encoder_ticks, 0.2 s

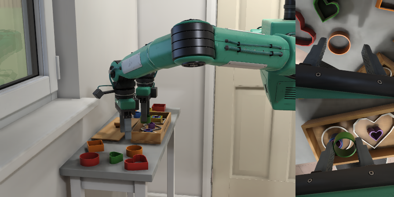R joints 90 8 -96 85 -90 84 -103, 578 68 83, 0 -1 -100, 0 -100 1, 39. L joints 104 44 -117 98 98 -72 76, 608 257 80, 0 -1 -100, 44 -90 0, 66. Torso joints 558. Base. Camera 296 1447 484, 19 -96 -23, -98 -19 -1
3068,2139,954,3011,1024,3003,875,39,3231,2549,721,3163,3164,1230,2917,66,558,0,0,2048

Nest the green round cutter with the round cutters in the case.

3058,2109,949,3006,1016,2995,901,29,3231,2556,720,3158,3162,1226,2908,66,558,0,0,2048
